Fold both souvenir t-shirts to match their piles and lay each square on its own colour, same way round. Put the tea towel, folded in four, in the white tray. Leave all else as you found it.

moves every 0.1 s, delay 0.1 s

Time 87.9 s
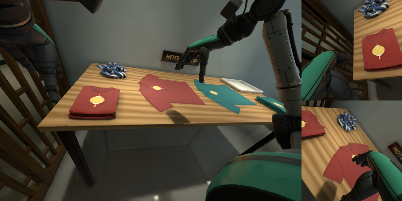C535 R541525344500600500445500584096t515488623i521606624m504606625r487607622l472604602e608534293 L447536306500600499555500417096t515512623i521394624m504394625r487393622l472396602e401509227 E465520

hold
E490499
E464498
E431495
E405494
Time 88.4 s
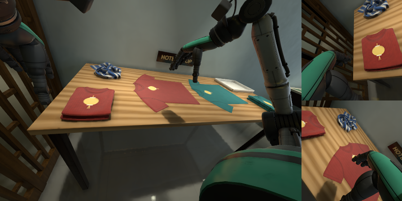C533 R527526348500600500436500577096t515488623i521606624m504606625r487607622l472604602e600535305 L438537299500600499564500424096t515512623i521394624m504394625r487393622l472396602e402510216 E459520

E396493
E410494
E441496
hold
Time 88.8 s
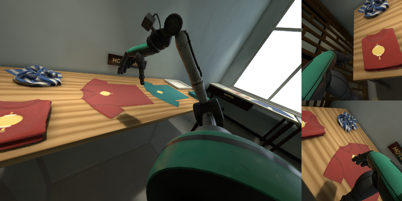C525 R478529350500600500411500546096t515488623i521606624m504606625r487607622l472604602e562538338 L415540270500600499589500454096t515512623i521394624m504394625r487393622l472396602e414513179 E436518

hold
hold
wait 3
R500499500 L500499500
R501495499e500496499 L501495499e499501501
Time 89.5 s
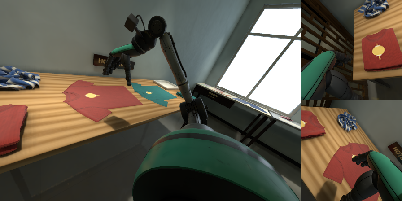C524 R474529349500600500410500543096t515488623i521606624m504606625r487607622l472604602e558538340 L414540266500600499591500458096t515512623i521394624m504394625r487393622l472396602e416513175 E434518

R502489499e503489499 L502488499e500502504
R502482499501500501500e506481497 L502481499500500501500e502497504
R502477499e508473496 L502477499e505490503
R502472499500500501500e509465495 L502473499e506486502
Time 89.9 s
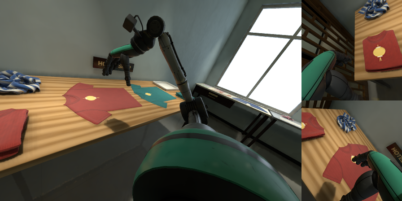C524 R471529350499600501409499542096t515488623i521606624m504606625r487607622l472604602e557536341 L411540267499600500591501458096t515512623i521394624m504394625r487393622l472396602e415518178 E434518

R501473499e510464495 L501474499e506488503
R499476499e509466495 L499476500500500500500e506488503
R499480500e508472496 L499481501e506487501
R500483500e508473496 L500483500e506487500
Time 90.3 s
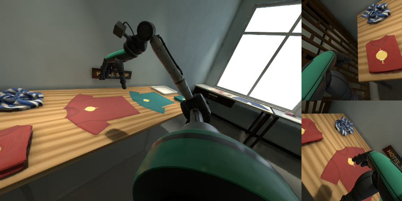C523 R465530352499600501409498542096t515488623i521606624m504606625r487607622l472604602e554533342 L406540269499600500591501459096t515512623i521394624m504394625r487393622l472396602e412523181 E434518

R500480500e509469496 L500480500e507484500
R501476500e510464495 L500477500e507483500
R500478499e510464494 L500478500e507483501
R499479500e509465494 L500480500e506485501
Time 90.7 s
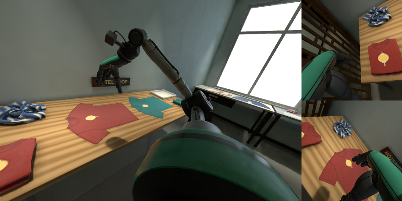C522 R459532354499600501409498541096t515488623i521606624m504606625r487607622l472604602e553530342 L400543271499600500591501459096t515512623i521394624m504394625r487393622l472396602e409528184 E434518

R499483500e507470495 L500483500e506487501
R499482501e507469495 L499482500e506487501
R500481500500500500500e507468495 L499481500e506486501
R500481500e506467495 L500481500e506487502
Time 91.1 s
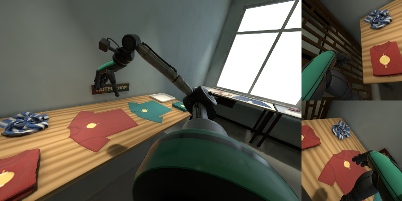C521 R454534356499600501409499541096t515488623i521606624m504606625r487607622l472604602e552525342 L396545273499600500591501459096t515512623i521394624m504394625r487393622l472396602e408532186 E434518

R499480500e506466495 L500481500e506488503
R499482500500500500500e505468495 L499482500500500499500e506490503
R499487500e504475497 L499488500e506494503
R499493501500500500500 L499494500e504501504
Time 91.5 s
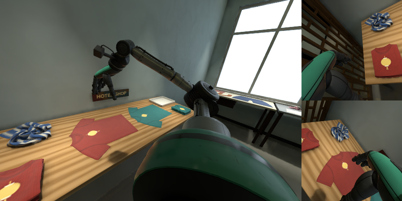C520 R450537358499600500409499541096t515488623i521606624m504606625r487607622l472604602e549522342 L391547275500600500591500459096t515512623i521394624m504394625r487393622l472396602e406538189 E434518

R499498501 L499499501e502505504
hold
R499499500
R500498499500500500500
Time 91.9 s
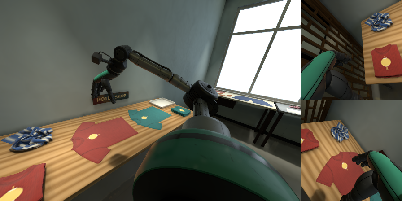C520 R448539359499600500409499541096t515488623i521606624m504606625r487607622l472604602e549523342 L390550275500600499591500459096t515512623i521394624m504394625r487393622l472396602e406542190 E434518

hold
B501498499
B504493495
B509485489
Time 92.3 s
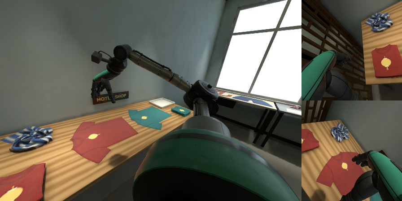C520 R448538359500600501409499541096t515488623i521606624m504606625r487607622l472604602e549523344 L390549275500600500591500459096t515512623i521394624m504394625r487393622l472396602e406542192 E434518

B514475483
B519467478
B524459473
B527453468
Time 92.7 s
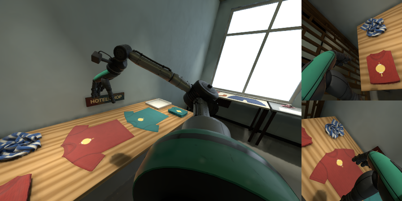C520 R448538359500600501409499541096t515488623i521606624m504606625r487607622l472604602e550523345 L390549275500600500591500459096t515512623i521394624m504394625r487393622l472396602e405542195 E434518

R500500502 B529447464
B531443461
B533440459
B534439458
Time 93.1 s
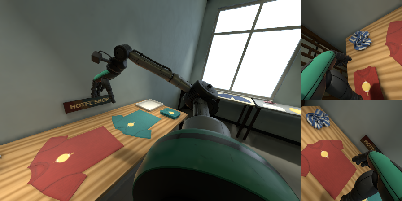C520 R448538359500600501409499541096t515488623i521606624m504606625r487607622l472604602e550523346 L390549275500600500591500459096t515512623i521394624m504394625r487393622l472396602e405542196 E434518

B534439459
B533441460
B531444462
B529448464
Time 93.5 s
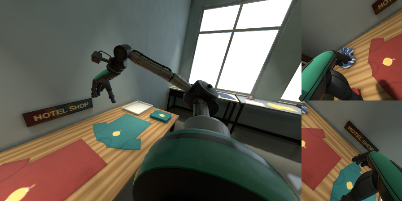C520 R448539359500600500409500541096t515488623i521606624m504606625r487607622l472604602e550523345 L390550275500600499591500459096t515512623i521394624m504394625r487393622l472396602e406541194 E434518

B526454468
B523461473
B519468479
B514476484
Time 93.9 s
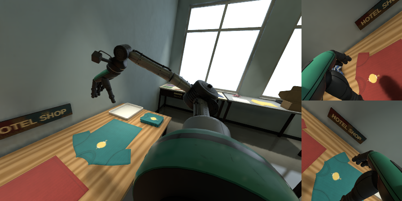C520 R448539359499600500409500541096t515488623i521606624m504606625r487607622l472604602e549523343 L390549275500600499591500459096t515512623i521394624m504394625r487393622l472396602e406541192 E434518

B508486490
hold
hold
hold
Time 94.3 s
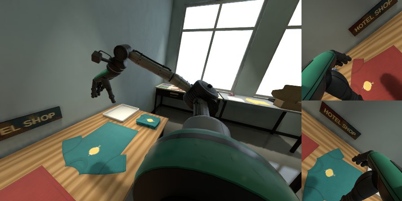C520 R448539359499600500409500541096t515488623i521606624m504606625r487607622l472604602e549523342 L390549275500600499591500459096t515512623i521394624m504394625r487393622l472396602e406541189 E434518

hold
hold
hold
hold
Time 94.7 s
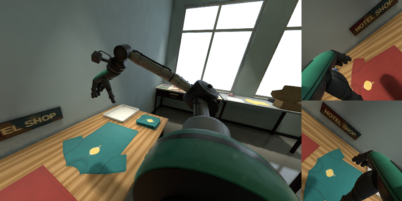C520 R448539359500600500409499541096t515488623i521606624m504606625r487607622l472604602e549523342 L390549275500600499591500459096t515512623i521394624m504394625r487393622l472396602e406542190 E434518

hold
L500499498
hold
hold
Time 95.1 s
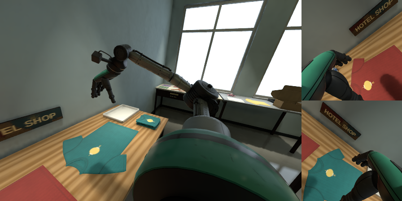C520 R448538359499600500409499541096t515488623i521606624m504606625r487607622l472604602e549523343 L390549275500600500591500459096t515512623i521394624m504394625r487393622l472396602e406542190 E434518

E509504
E531514
E562528
E596543
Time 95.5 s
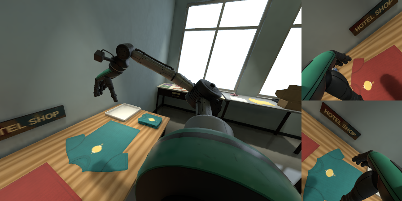C522 R457538362500600500412499547096t515488623i521606624m504606625r487607622l472604602e556522339 L393549282500600500589500454096t515512623i521394624m504394625r487393622l472396602e404541196 E438520

E624556
E642564
E648567
E641564
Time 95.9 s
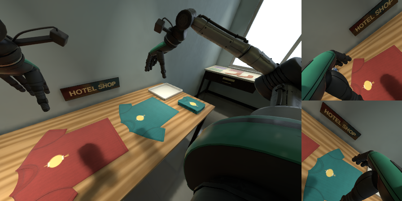C537 R529532367500600501446499584096t515488623i521606624m504606625r487607622l472604602e604516298 L434543329500600500554500416096t515512623i521394624m504394625r487393622l472396602e401535249 E467533

E623556
E594543
E558527
hold
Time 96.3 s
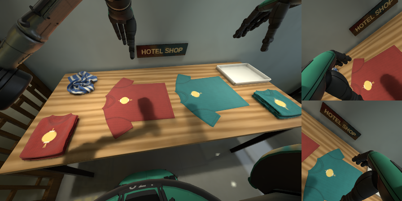C551 R593527338500600501494499600096t515488623i521606624m504606625r487607622l472604602e625511242 L492538351500600500506500400096t515512623i521394624m504394625r487393622l472396602e424530297 E496546

hold
hold
hold
hold
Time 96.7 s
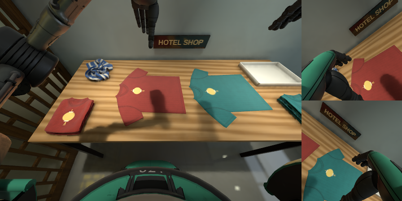C553 R599526333500600501500499600096t515488623i521606624m504606625r487607622l472604602e625511234 L499537352500600500500500400096t515512623i521394624m504394625r487393622l472396602e428529303 E500548

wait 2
R501501500
R505503502501501501500
R511507504501503502500
R517512507501505503500
R522518509501506503500
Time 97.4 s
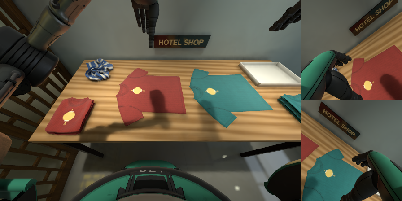C553 R602528334498600502503498600096t515488623i521606624m504606625r487607622l472604602e626516235 L499537352500600500500500400096t515512623i521394624m504394625r487393622l472396602e428529303 E500548

R524524512502506504500
R523531515502507504500
R520539518500507504500e499541514
R515544521499507504500e496542517
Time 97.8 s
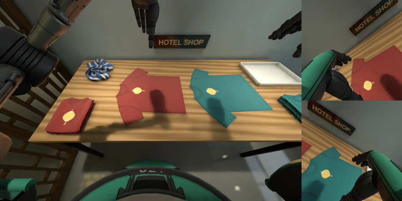C553 R612540340492600504513497599096t515488623i521606624m504606625r487607622l472604602e627532239 L499537352500600500500500400096t515512623i521394624m504394625r487393622l472396602e428529303 E500548

R506548525499506504500e492544521
R497555528498505504500e486550527
R485553532498503503500e481546530
R473553533497501501500e475543533 L500500500
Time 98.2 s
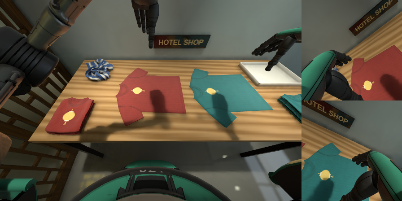C553 R613561350486599502521501598096t515488623i521606624m504606625r487607622l472604602e622551250 L499537352500600500500500400096t515512623i521394624m504394625r487393622l472396602e428529303 E500548

R462548534498499500500e470539536
R451542535498498499500e466534537
R444535534498497497500e463527537
R439526531499496496500e462521535
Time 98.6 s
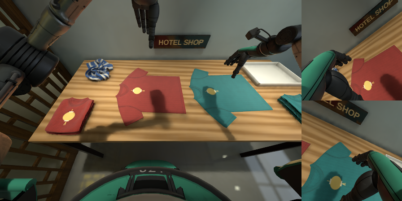C553 R596581365485599498519505598096t515488623i521606624m504606625r487607622l472604602e608565266 L499537352499600500500500400096t515512623i521394624m504394625r487393622l472396602e428529303 E500548

R437518528501495495500e462516531
R438512524502494494500e462512528
R442505520502494494500e465508524
R449501515502495495500e469505520
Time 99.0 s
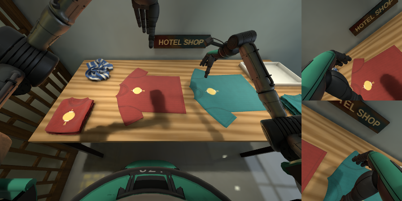C553 R571588376493600497511504599096t515488623i521606624m504606625r487607622l472604602e592570279 L499537352499600500500500400096t515512623i521394624m504394625r487393622l472396602e428529303 E500548

R457499512503496496500e474503516
R467497508503497497500e480501511
R477498505502497498500
R488498502
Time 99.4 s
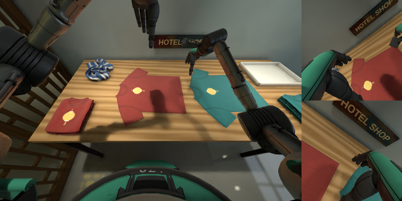C553 R554588381499600500506500600096t515488623i521606624m504606625r487607622l472604602e583571284 L499537352500600500500500400096t515512623i521394624m504394625r487393622l472396602e428529302 E500548

hold
R500499500500500500500
hold
hold
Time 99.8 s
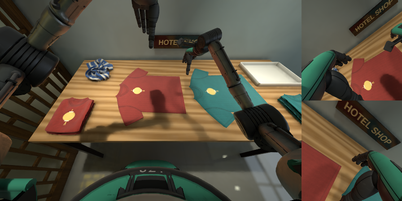C553 R552588382500600500505500600096t515488623i521606624m504606625r487607622l472604602e582571284 L499537352499600500500500400096t515512623i521394624m504394625r487393622l472396602e428529303 E500548

Rt500504501i500496501m500496500r500496500l500497502 L493505505t500496501i500504501m500504500r500505500l500503502
Rt500510501i500490501m500490500r500490500l500493504 L486512512t500490501i500510501m500510500r500510500l500507504
R500502500t500510501i500488501m500488500r500488500l500491504 L479521519500501500500t500490501i500512501m500512500r500512500l500509504
R499503500t500512500i500488500m500488500r500488500l501491504 L474526523t500488500i500512500m500512500r500512500l501509504
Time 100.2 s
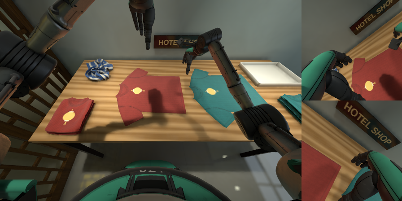C553 R552588382500600500505500600085t515497624i521596626m504597625r488597622l472598606e582571284 L494542356499600500499500400085t515503624i521404626m504403625r488403622l472402606e424532302 E500548

R499505501t500512500i500489500m500488500r500488500l501492503 L472530525500501500500t500488500i500511500m500512500r500512500l501508503
R499506501t500512500i500489500m500488500r500488500l500491502 L472532524t500488500i500511500m500512500r500512500l500509502
R499508501t500503500i500501500m500497500r500494500 L474533523501501500500t500498500i500500499m500501500r500506500
R499509501t500510500i500496500m500498500r500495500l500494500 L475534523501501499500t500489500i500504500m500502500r500505500l500506500
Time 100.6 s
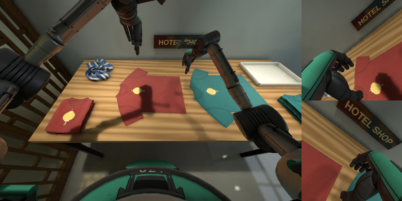C553 R552591382500600500505500600060t515509624i521584626m504584625r488584622l472586609e582572284 L483556367499600500498500400060t515491624i521416625m504416625r488417622l472414609e416540298 E500548

R499510502t500501500i500498500m500498500r500498500l500498500 L475536522500501499500t500499500m500503500r500502500
R499512502t500504500m500495500r500497500l500497500 L476537521500501500500t500496500i500506500r500503500l500503500e488512492
R499513502t500499500m500498500r500498500 L477537520t500499500m500505500
R499514502t501515498i500493499m500497499 L478538520501501500500t500486498i500506499m500502499
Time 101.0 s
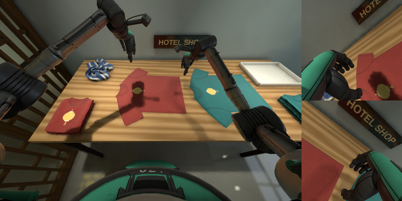C553 R552596383500600500505500600054t515513624i521582626m504581625r488581622l472583609e581573283 L472571376500600499496499400053t515487625i521420625m504419625r488419622l472417609e412545295 E500548

R498515503t500501500i500498500m500498500 L480540519t500499500i500501500m500502500
R498517503t500506500i500496500m500497500 L481541517
R498518503t499494500i500501500m500499500 L482541516
R498518503t500496500 L483542516
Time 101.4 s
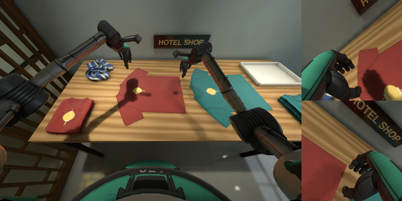C553 R551603384500600500505500600045t515519624i521578625m504579625r488580622l472582609e580575283 L464589384500600500495500400049t515485624i521421625m504420625r488420622l472418609e411552292 E500548

R498519503 L484543515
R498520503 L485544514e505510498
R497523504 L488545512
R496525505 L490543510
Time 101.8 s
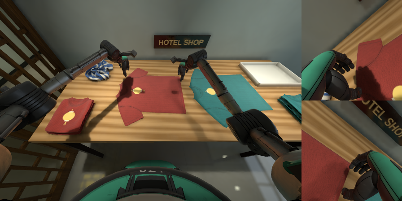C553 R550612386500600500505500600050t515514624i521579625m504579625r488580622l472582609e577576282 L458608390500600500495500400050t515486624i521421625m504421625r488420622l472418609e413557292 E500548

R497523504 L493537507
R498518503 L495526505
R499509501 L498514502
L500504501
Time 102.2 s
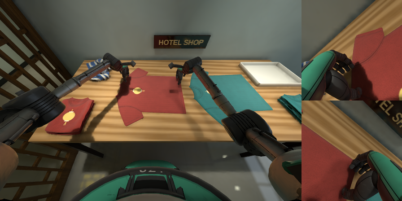C553 R549620387500600500505500600050t515514624i521579625m504579625r488580622l472582609e575577282 L455620392500600500495500400050t515486624i521421625m504421625r488420622l472418609e417560292 E500548

hold
R500500500
hold
L500500500
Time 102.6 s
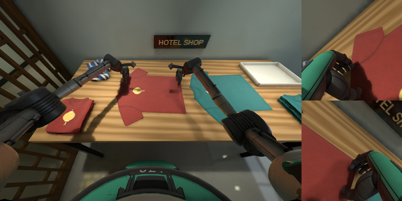C553 R549620388500600500505500600050t515514624i521579625m504579625r488580622l472582609e575577282 L455620392500600500495500400050t515486624i521421625m504421625r488420622l472418609e417560292 E500548

R500502500 L500502500
R500504500 L500504499
R500505500500500499500 L500504499
R500505500 L500505500
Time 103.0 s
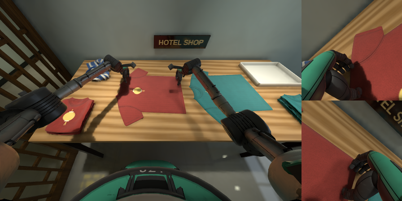C553 R549621388500600500505500600050t515514624i521579625m504579625r488580622l472582609e574577282 L455621392500600500495500400050t515486624i521421625m504421625r488420622l472418609e417561292 E500548

R500504500 L500505500
R500505500 L500505500
R500505500 L500504500
R500505500 L500504500
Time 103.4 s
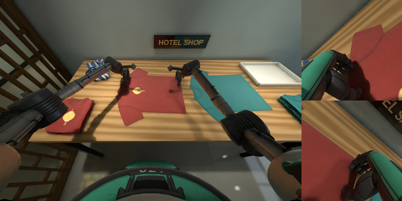C553 R549624388501600500505500600050t515514624i521579625m504579625r488580622l472582609e574578282 L455623392500600500495500400050t515486624i521421625m504421625r488420622l472418609e418562292 E500548

R500505500 L500504500500501500500
R500505500 L501505500
R500500500 L500499500500500500500
Rm500501501 L500497500
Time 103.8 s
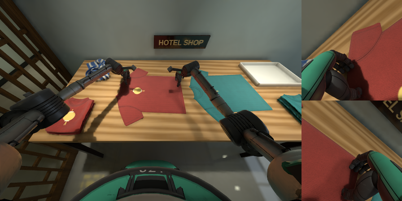C553 R549624388501600500505500600050t515514624i521579625m504579625r488580622l472582609e574578283 L455625392500600500495500400050t515486624i521421625m504421625r488420622l472418609e419562292 E500548

R500500500
hold
Rt500501500
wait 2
R500501500 L500501500
R500502500 L500502500
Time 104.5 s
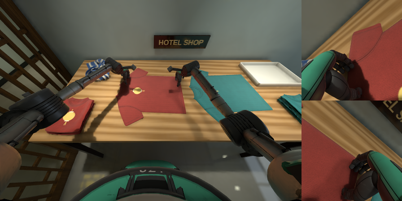C553 R549624388501600500505500600050t515514624i521579625m504579625r488580622l472582609e574578282 L455624392500600500495500400050t515486624i521421625m504421625r488420622l472418609e419562292 E500548

R500503500m500501500 L500503500
L501504500
R500503500 L501504500
L500504500
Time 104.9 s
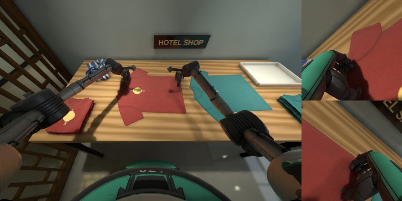C553 R549624388501600500505500600050t515514624i521579625m504579625r488580622l472582609e574578283 L455625393500600500495500400050t515486624i521421625m504421625r488420622l472418609e419562292 E500548

R500504500
Rt500502500i500498500m500499500r500498500l500497500 Lt500498500i500502500m500502500r500502500l500503500
Rt500509499i500496500m500498500r500494500l500494500 Lt501491499i500504500r500506500l500507500
Rt501520497i500490499m500495499 L500505500t501480497i500510499m500505499r500506500
Rt502528494i500486498m500492499r500495500l500496500 Lt502471493i500514497m500508498r500505500l500504500
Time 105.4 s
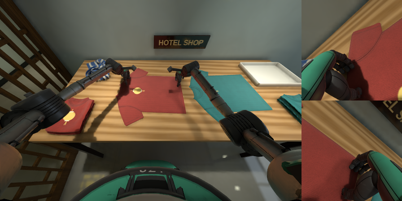C553 R549624388501600501505499600044t515518624i521577625m504578625r488576622l472578609e573578283 L455625393500600500495500400045t515482624i521423625m504422625r488424622l472423609e419562292 E500548

Rt502522495i500487498m500492499r500496500l500496500 Lt502479495i500513498m500508499r500505500l500504500
R500504500t501510498m500494500r500494500l500494500 L499503499t501492498i500507499m500506499r500506500l500506500
Rt499498502m500496501r500493500l500493500 Lt499504503i500502501m500503501r500507500l500507500
Rt499493503i500499501r500493500l500493500 L499503499t499507503i500500501m500502501r500506500l500506500
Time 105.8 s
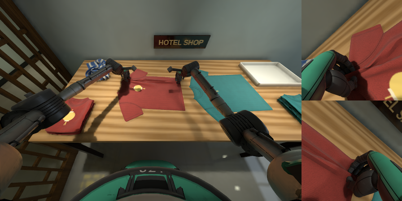C553 R549625388501600501505499600010t517542619i521564623m504569623r488570622l472572609e573578283 L456626392500600500495500400011t517460619i521436623m504431623r488430622l472429609e419563292 E500548

Rt499492503i500501501r500495500l500495500 L500504500t499508503i500499501r500505500l500504500
R500504499t499493502i500501501r500496500l500496500 Li500499501m500502501r500504500l500504500
Rt499494502i500501501m500499501 Lt500505502m500501501
Rt499493502i500502501m500501501r500501500l500501500 L499505499t500505501i500497501m500499501r500499500l500499500
